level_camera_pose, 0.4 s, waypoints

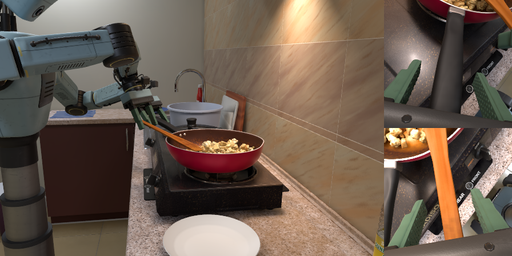R -154 239 1081, 39 89 -24, -54 1 -84, 60. L -129 260 1200, 53 65 -55, -71 -1 -70, 70. Camera 448, 0 23 97, 100 0 0
R462560520539589476446501416060 L468565550553565445429499430070

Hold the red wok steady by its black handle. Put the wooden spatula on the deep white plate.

R462562520539589475447500415060 L469567549553565445429499430070
